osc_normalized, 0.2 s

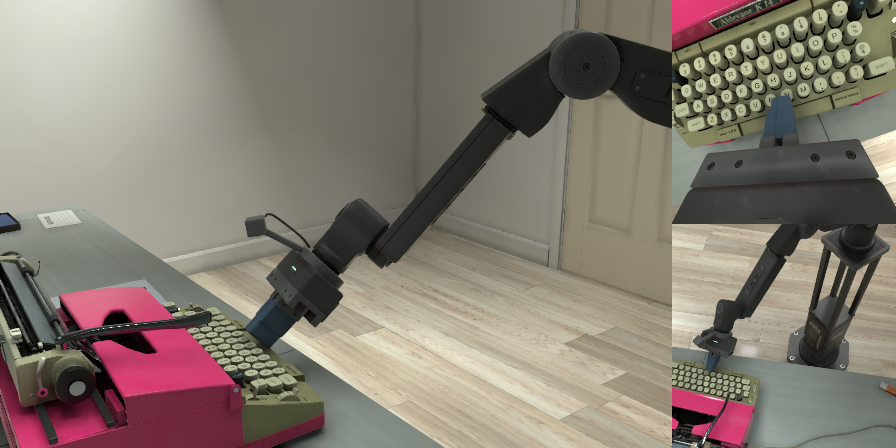R 678 80 65, 63 38 -68, 51 -86 0, 0. Camera 429 940 476, 17 -94 -29, -99 -17 -2

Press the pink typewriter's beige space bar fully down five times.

[0.000, 0.000, 0.043, 0.000, 0.000, 0.000, 1.00]
